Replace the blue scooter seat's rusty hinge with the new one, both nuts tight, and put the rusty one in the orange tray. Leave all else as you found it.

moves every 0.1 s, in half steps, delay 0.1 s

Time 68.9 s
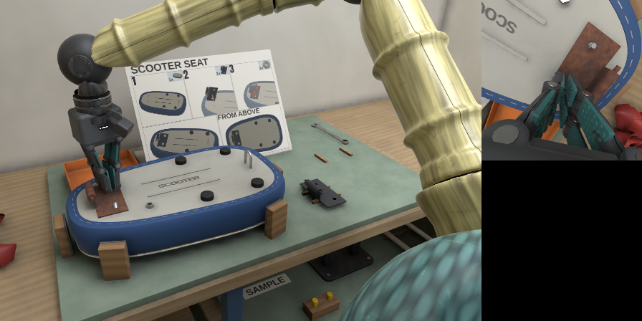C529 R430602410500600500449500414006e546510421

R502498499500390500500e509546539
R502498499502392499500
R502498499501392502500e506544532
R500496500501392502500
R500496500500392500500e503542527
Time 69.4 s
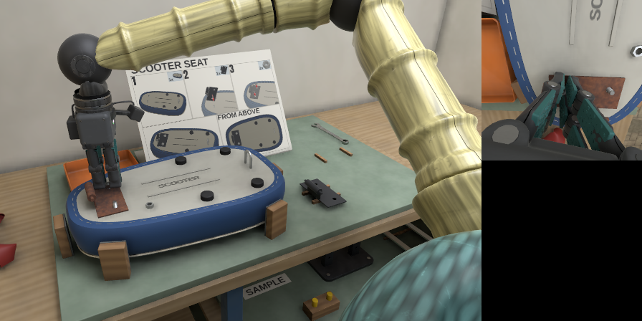C529 R430602410500600500539500408006e547521430

R500496500502394499500
R500496500503396501500e501536523
R500496500501396502500
R500496500500396500500e499532517
R500496500503396501500
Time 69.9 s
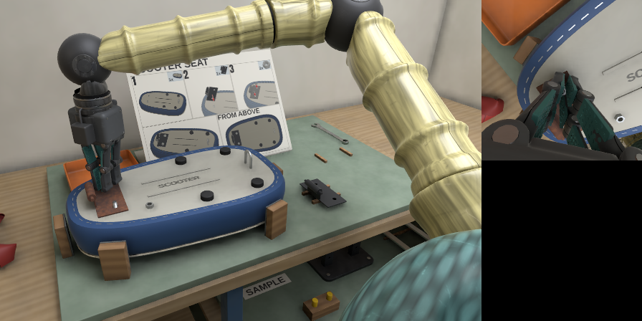C529 R430602410500600500599500484006e547532436

R500496500501396502500e501532516
R500496500502396499500
R500496500502398499500e498528513
R500496500500398500500
R500496500500396500500e497528511
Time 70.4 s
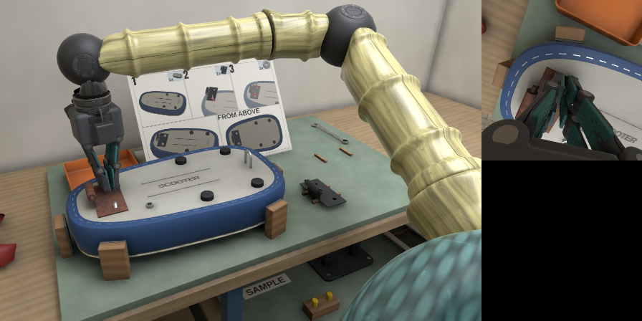C529 R430602409500600500568500573006e547540439

R500496500501406502500
R500496500501444502500
hold
hold
R500496500500504500510
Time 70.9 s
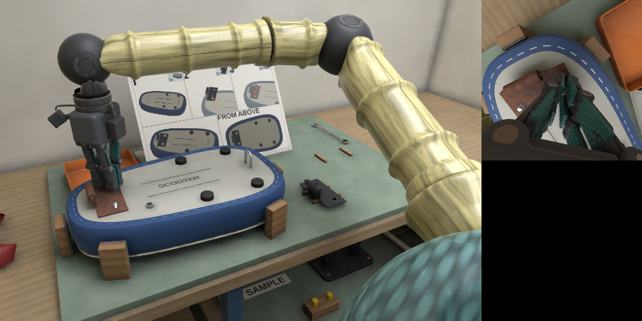C529 R430602409500600500529500596006e547543441

R500488500500518500509
R502484499500536500500e503488495
R501490497500564500500e502484493
R502498499500590500500e505474490
R503498501500600500500e505472490
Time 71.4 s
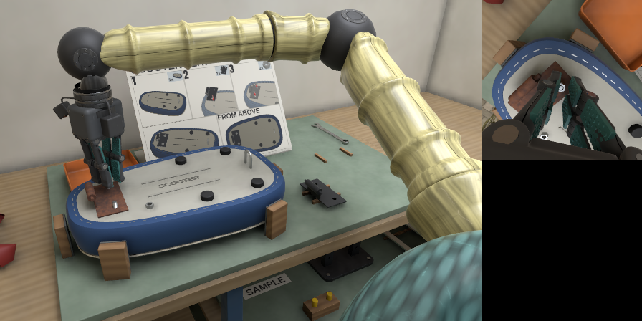C529 R430600410500600500570500572015e548539439

R502498499500602500500
R500500500500602500500e502472487
R499500498500602500500
R499500498498602501500e501470485
R499498498498604501500
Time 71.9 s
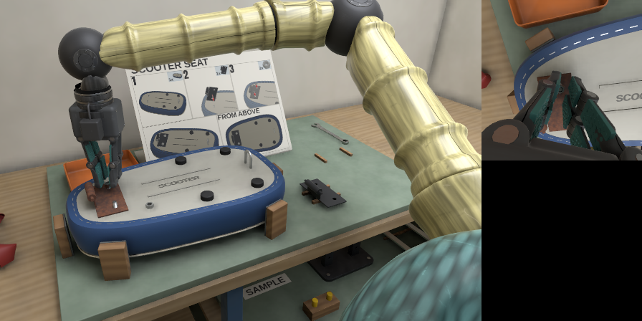C529 R430600410500600500598500483015e549530435

R500500500499606498500e500468481
R500498500499606498500
R500498500500606500500e501464478
R499498498500606500500
R501500497498608501500e498462475
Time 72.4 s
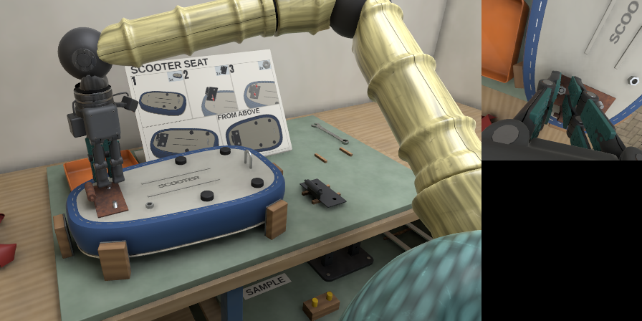C529 R430600410500600500537500407015e548520429

R500500500500608500500
R500498500500606500500e496460470
R499496498500606500500
R499498498498608501500e494456464
R499500498498612501500e491456461
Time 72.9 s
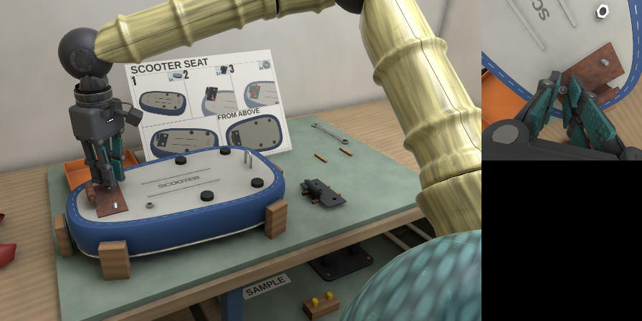C529 R430600410500600500440500420015e547509420

R500500500499612498500
R500498500499612498500e487452449
R499498498500614500500
R499500498500616500500e482450439
R497498497500616500500
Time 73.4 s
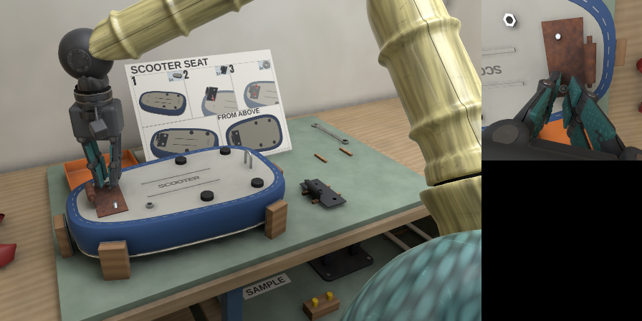C529 R430600410500600500401500517015e542495406

R497500497500610500500e474456435
R497508499500582500500
R500514500500548500500
R501510502500522500500
hold
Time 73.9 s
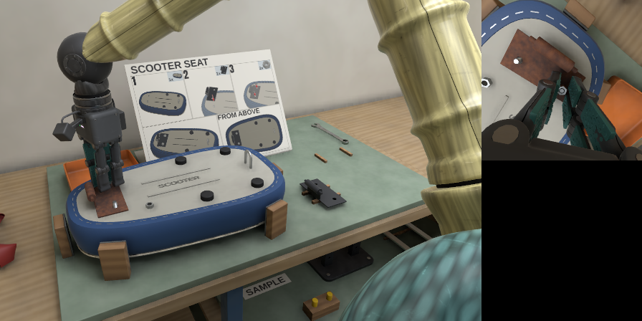C529 R430602410500600500432500573015e537488394

hold
hold
R499500498500498500485
hold
hold
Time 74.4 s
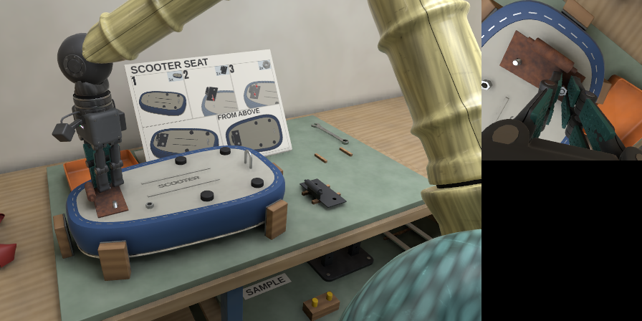C529 R430602410500600500432500573007e537488394

hold
R500498500500490500500
R500498500500448500500e515524539
R500498500500406500500
R500498500500388500500e526548571
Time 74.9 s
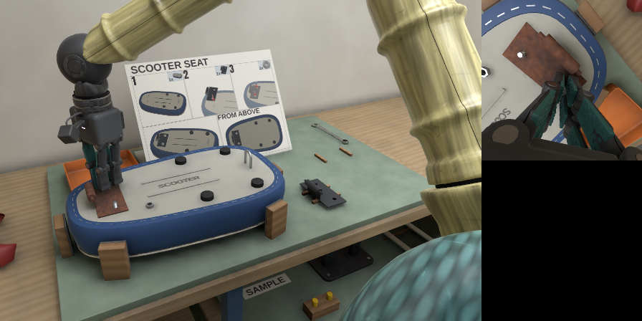C529 R430602410500600500409500543006e539492401

R499496498500386500500
R499496498500386500500e522552564
R500496500501386502500
R500496500498388501500e516552554
R500496500500392500500
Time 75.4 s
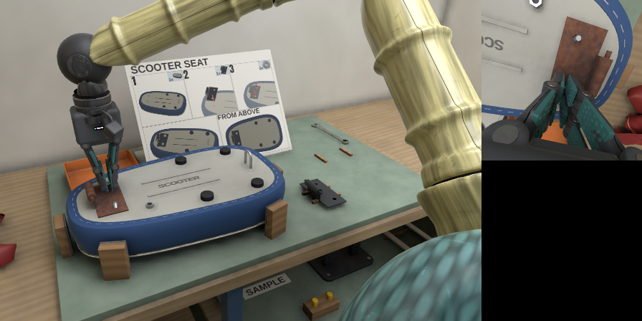C529 R430602410500600500420500440006e545506418

R500496500501392502500e512548542
R500494500501392502500
R500494500500392500500e508544537
R500494500501392502500
R500494500501392502500e506542530
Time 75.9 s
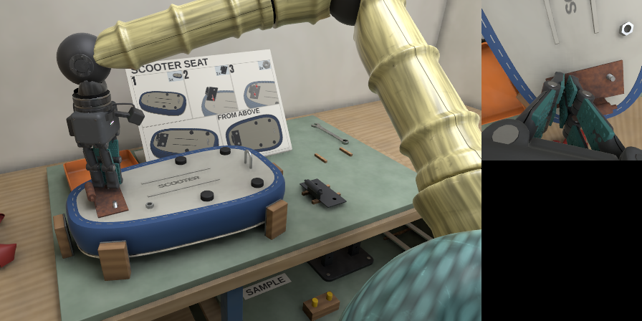C529 R430602410500600500511500401006e547518428

R500494500501392502500
R500494500501392502500e504538524
R500494500503394501500
R500494500503396501500e501534521
R500492500501398502500
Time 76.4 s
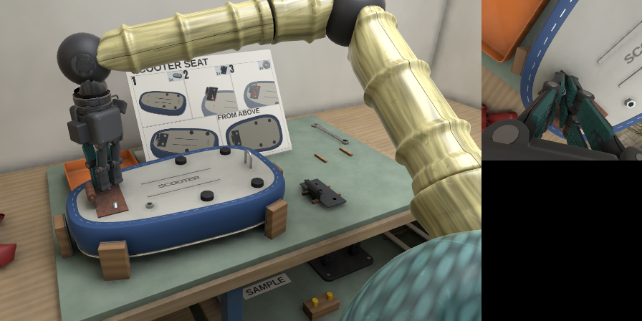C529 R430602410500600500590500457006e547529434

R500492500500396500500e501532516
R500492500503396501500e499532515
R500492500501396502500e501528515
R500492500501396502500e500526513
R500492500503398501500e499526511
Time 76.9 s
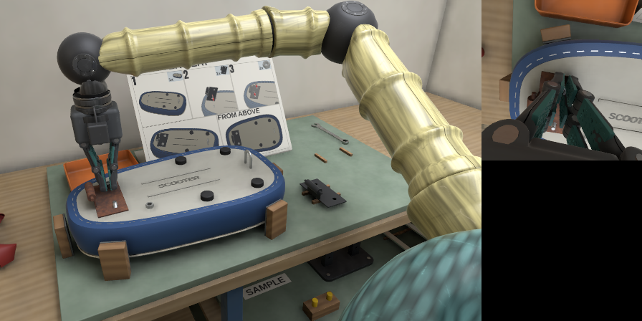C529 R430602410500600500585500553006e547538439

R502494499502398499500e497526509
R499500498500398500500
R499502498500428500500
R499502498500470500500
hold
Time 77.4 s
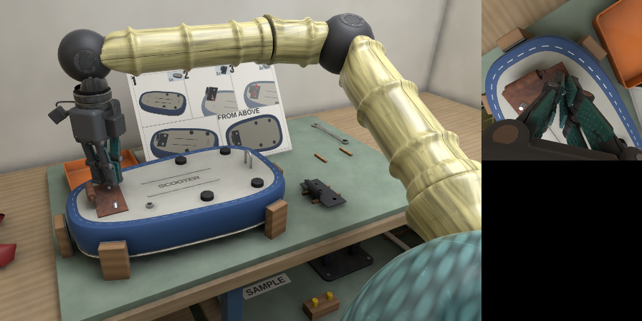C529 R430601410500600500530500595006e547542441

hold
R500494500
R501486497
R501482497e500498500
R503480501e500498500
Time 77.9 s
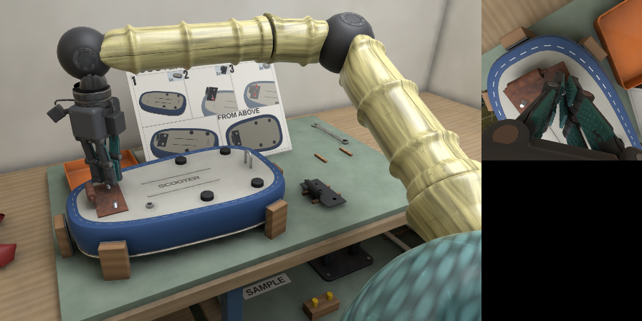C529 R430598409500600500530500595006e547542440

R511482515e513498502
R525484530e530500507
R535490543e542506511
R539498546e544510513
R532508538e535514511
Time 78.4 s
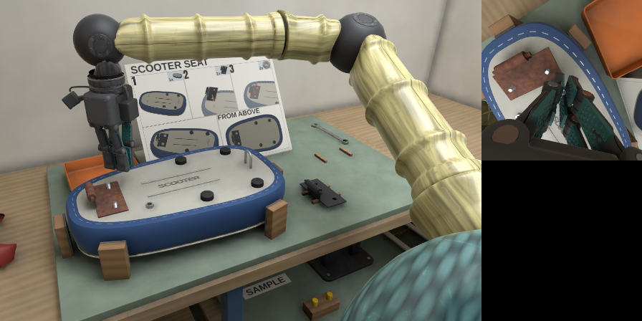C529 R437596418499600500530501595006e556543442

R521516525501498497500
R510524511
R503528503
R502524499
R499518498
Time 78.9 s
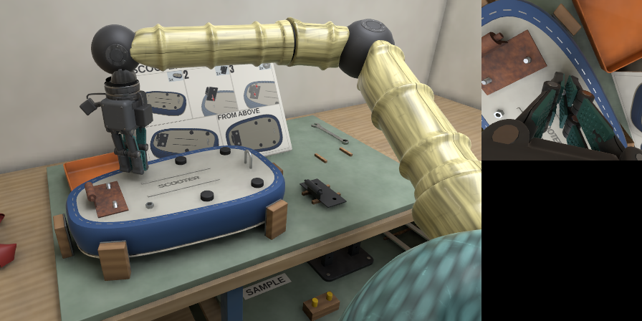C529 R440602421501600500529500596006e559546444

R499510498
R499506498
hold
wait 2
R500500500
R500500500500500500520
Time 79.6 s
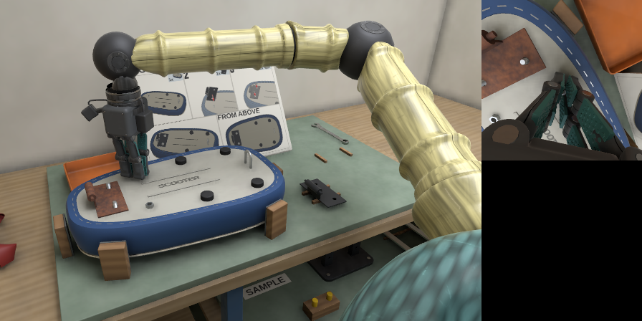C529 R440603421501600500529500596006e559546444

hold
hold
R499500498
R499500498
R499494498
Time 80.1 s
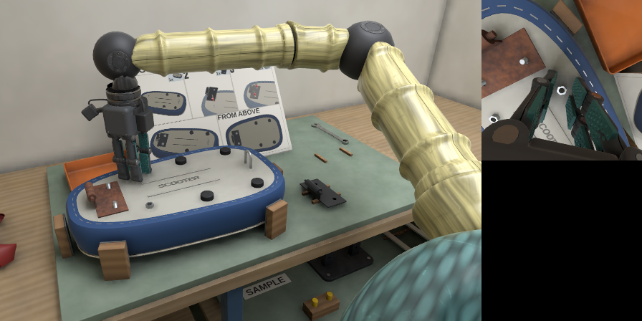C529 R440603421501600500529500596026e559546444

R499486498
R499476498
R499466498501502502500e501492497
R498450494503506503500e502482493
R497438486510512505500e502468487
